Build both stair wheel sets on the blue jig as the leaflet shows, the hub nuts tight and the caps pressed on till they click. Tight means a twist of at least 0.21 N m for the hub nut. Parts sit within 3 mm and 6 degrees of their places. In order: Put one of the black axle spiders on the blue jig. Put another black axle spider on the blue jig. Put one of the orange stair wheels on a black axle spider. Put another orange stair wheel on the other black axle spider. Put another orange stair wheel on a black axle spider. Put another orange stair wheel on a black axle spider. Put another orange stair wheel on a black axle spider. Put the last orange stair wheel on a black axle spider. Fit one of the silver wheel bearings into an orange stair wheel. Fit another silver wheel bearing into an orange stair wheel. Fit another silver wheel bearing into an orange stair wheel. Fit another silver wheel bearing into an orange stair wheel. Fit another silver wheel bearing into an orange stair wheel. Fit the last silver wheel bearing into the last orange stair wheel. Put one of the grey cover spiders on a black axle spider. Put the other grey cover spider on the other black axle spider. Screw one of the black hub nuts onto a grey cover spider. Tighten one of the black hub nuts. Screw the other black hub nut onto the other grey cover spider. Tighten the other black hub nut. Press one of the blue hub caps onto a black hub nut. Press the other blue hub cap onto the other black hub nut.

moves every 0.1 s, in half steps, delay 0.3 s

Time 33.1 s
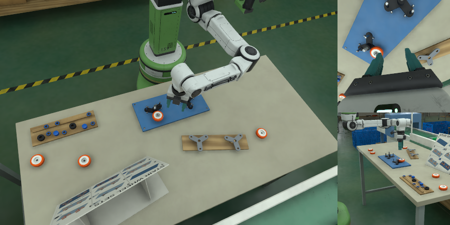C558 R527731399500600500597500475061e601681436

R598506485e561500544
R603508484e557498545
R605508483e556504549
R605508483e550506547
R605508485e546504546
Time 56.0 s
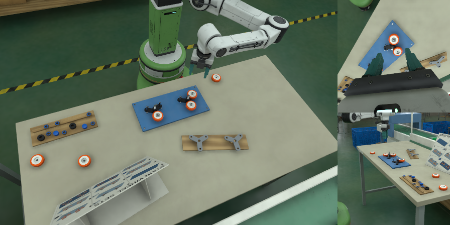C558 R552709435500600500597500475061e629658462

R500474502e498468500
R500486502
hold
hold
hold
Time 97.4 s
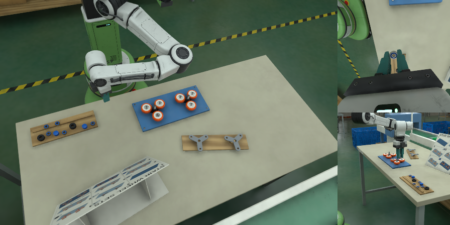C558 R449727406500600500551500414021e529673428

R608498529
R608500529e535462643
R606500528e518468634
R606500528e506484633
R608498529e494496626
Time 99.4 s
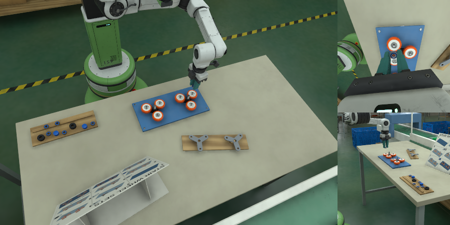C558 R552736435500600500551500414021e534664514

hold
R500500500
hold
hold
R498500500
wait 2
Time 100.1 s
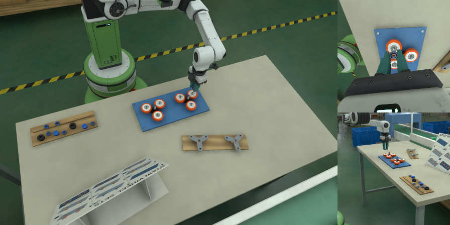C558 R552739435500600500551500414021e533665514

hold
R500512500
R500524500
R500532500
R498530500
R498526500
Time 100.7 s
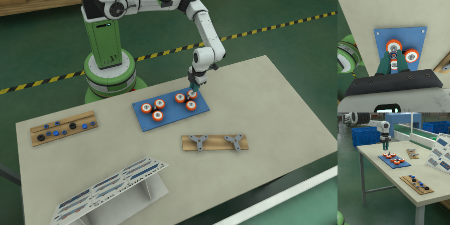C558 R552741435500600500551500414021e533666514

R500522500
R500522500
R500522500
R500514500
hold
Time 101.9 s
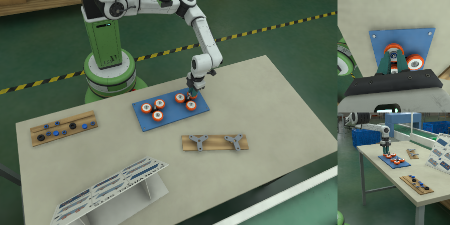C558 R552750435500600500551500414026e532672513

R500490502
R500468500
R487446495500500500504e505466503
R464432489e508458502
R433438481
R410458474
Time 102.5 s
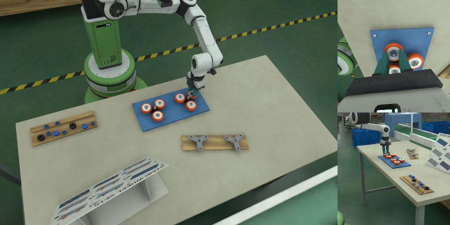C558 R551746435500600500551500414029e533668513

R395480468
R389492466
R388496468e516510452
R388498468
R388500468
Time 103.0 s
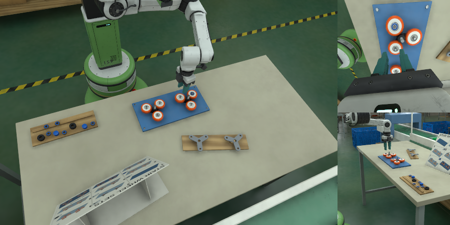C558 R530735428500600500551500414033e536666509

R388500468
R389500466
R389500466
R388500468
R388498468
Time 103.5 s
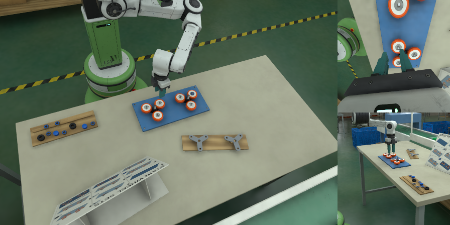C558 R501734419500600500551500414033e540672490

R388500468
R389500466e469534367
R389500466e457532364
R388498468e450512360
R388500468e440496359
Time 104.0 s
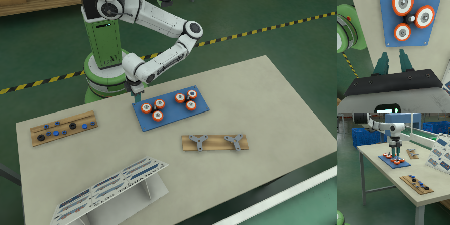C558 R469734409500600500551500414033e536682457

R391498467e427500371
R389500466e417518387
R388500468e410500389
R388500468e407480393
R390498469e401486408
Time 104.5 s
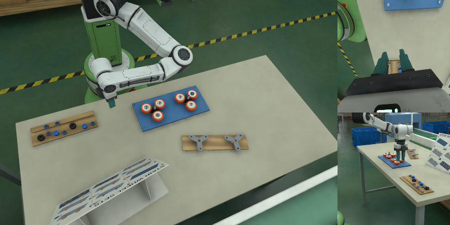C558 R443734401500600500551500414033e519684421

R391500467e397500425
R388500468e394506437
R388506468e394504447
R391512467e395504458
R399526469e402510470
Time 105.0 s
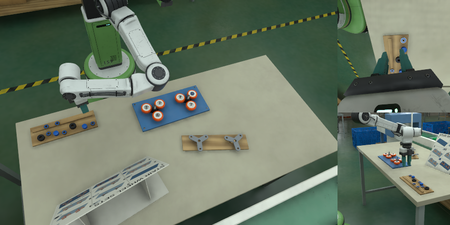C558 R414734392501600500551500414033e493682397

R412546472e416520483
R437558480e441524496
R470558488
R491544496
R500524498
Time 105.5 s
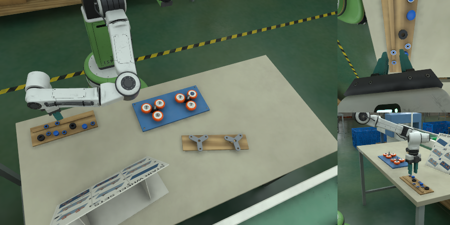C558 R386743384501600501551500414033e469686390

hold
hold
hold
R502510500
R502522500
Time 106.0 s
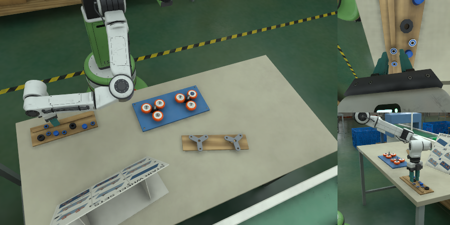C558 R385749383500600500551500414033e467689391

R502528500
R502524500500500500467
R500516500
hold
hold
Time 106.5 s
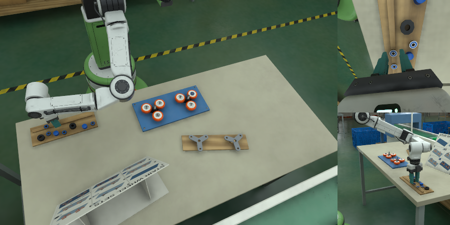C558 R386754383500600500551500414033e468691392

hold
hold
hold
R502478500
R504452501
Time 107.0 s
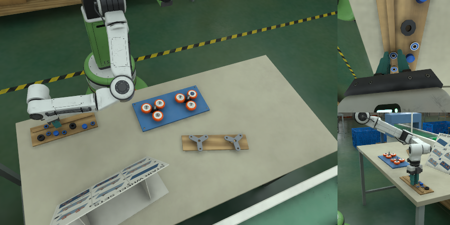C558 R386755383500600500551500414021e468692393

R512424503e512462484
R523410508e523454483
R546406513e543458492
R567418521e563464503
R586438525
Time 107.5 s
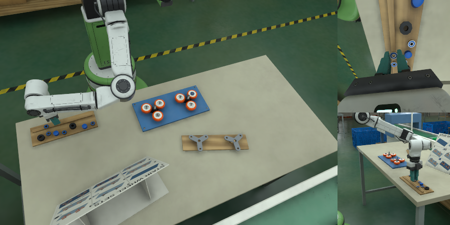C558 R387744384500600500551500414021e471685390

R600460529
R608480529e608476539
R612494532e612460546
R614500532e611470560
R612500532e609486576
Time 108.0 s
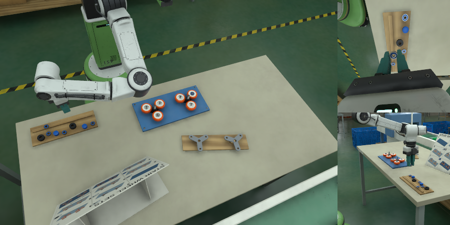C558 R408727390499600500551500414021e493678396

R612500532e604490588
R612500532e599486599
R612500532
R610500531
R610500531
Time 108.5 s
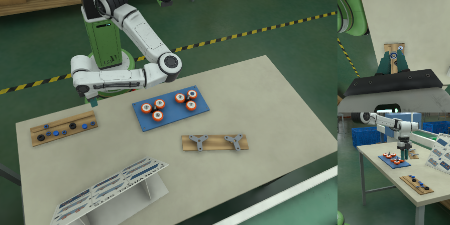C558 R437727399500600500551500414021e521673417

R610498531
R612498532e556468640
R612500532e542468640
R612500532e529466639
R610500531e514484635
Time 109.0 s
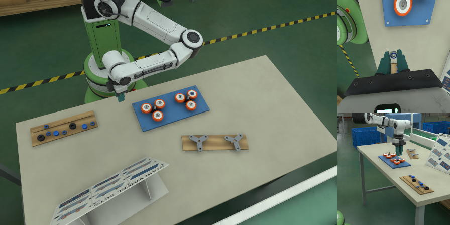C558 R469727408500600500551500414021e539667452

R610500531e501500630
R610500531e491508621
R612500532
R612500532
R610504531
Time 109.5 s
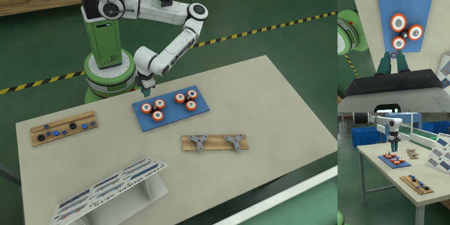C558 R495727416499600500551500414021e542664487

R608510531
R602522527
R591534525e487502536
R558544516
R527544509
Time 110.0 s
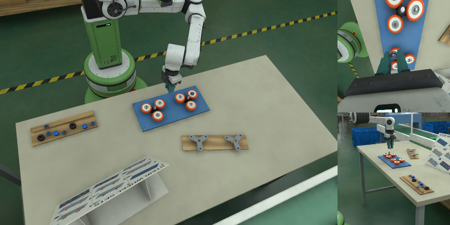C558 R527729425499600500551500414021e537662507

R506532501
R500516500
R500506500
hold
hold
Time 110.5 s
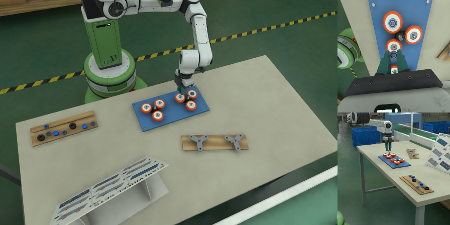C558 R535738428500600500551500414021e535666509

R498500500
hold
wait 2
R500512500
R500524500
R500532500
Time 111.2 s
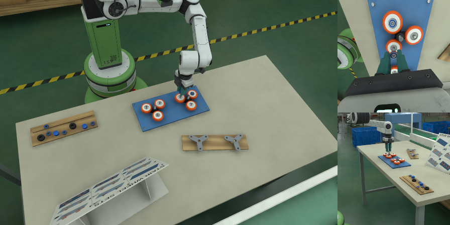C558 R535739428500600500551500414021e535666509

R500530500
R500526500
R500522500
R500522502
R500522500
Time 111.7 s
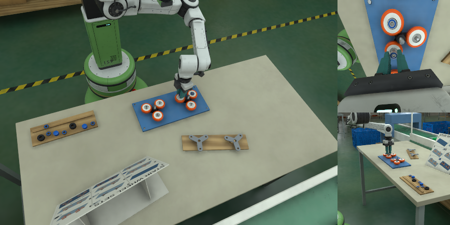C558 R535747428500600500551500414021e535670509

R500514500
hold
hold
R500502500500500500515
R500502500500500500508
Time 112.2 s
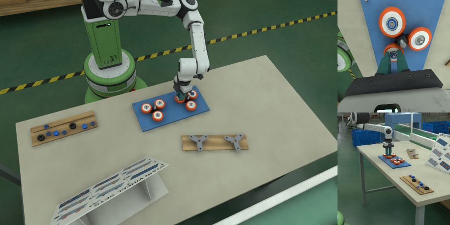C558 R535750428500600500551500414021e534673508

hold
hold
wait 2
R500490502
R500470502
R486448497500500500504
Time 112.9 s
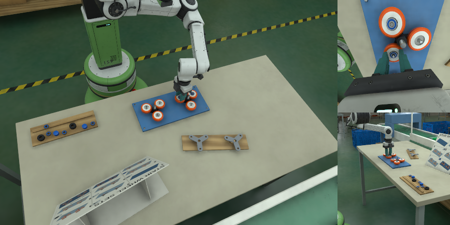C558 R535750428500600500551500414029e534673508

R466432489
R439438481e515470483
R414458475e517484465
R398478471e517502449
R392490469e516516436
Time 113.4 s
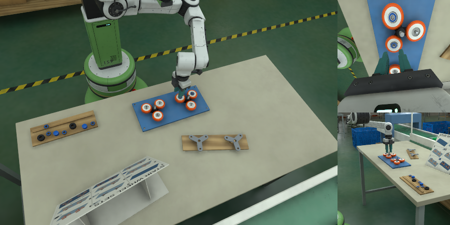C558 R528737426500600500551500414032e536667507

R391496467e515522423
R390500469
R392500469
R392500469
R392498469
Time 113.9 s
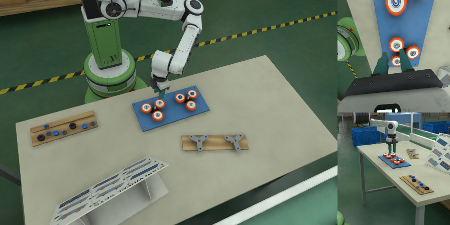C558 R498734417500600500551500414033e540670489

R392500469
R390500469
R391500467
R393498467
R392500469e443520373
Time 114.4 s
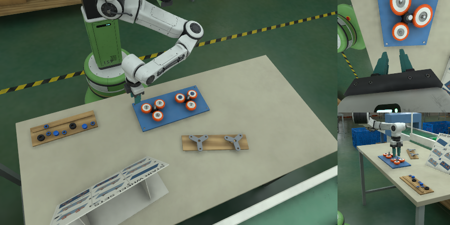C558 R472734409500600500551500414033e537680459

R392500469e438492367
R392500469e430488376
R392498469e418504391
R390500469e409514403
R392500469
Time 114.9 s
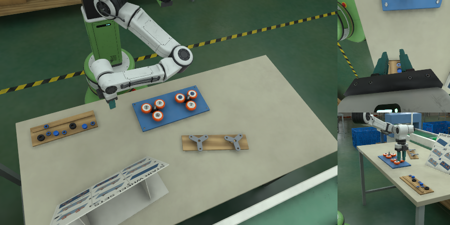C558 R441734399500600500551500414033e522683424

R392500469
R392498469
R392498469
R392500469e398498448
R392502469e398492454
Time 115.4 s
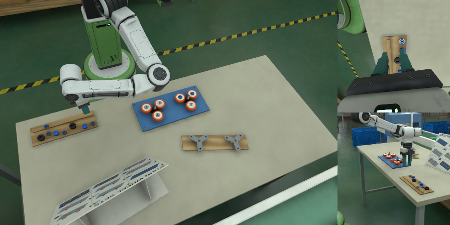C558 R415734391500600501551500414033e496686401

R393506467e398492462
R395512468e398494471
R402528470e407502483
R416546473e419512494
R441558481e444518503
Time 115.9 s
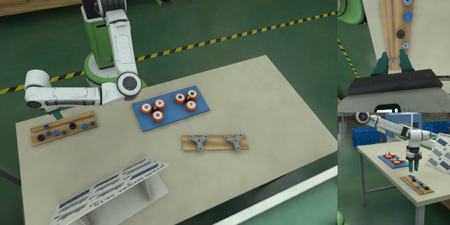C558 R387736383501600501551500414033e469684389

R471556491
R493540494
R500522498
R500508498
hold
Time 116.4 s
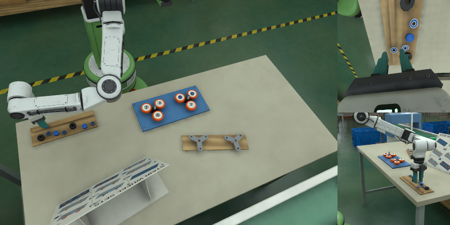C558 R374748379500600500551500414033e456688389

hold
hold
R500510500
R500522502
R501528502
R502524500500500500467
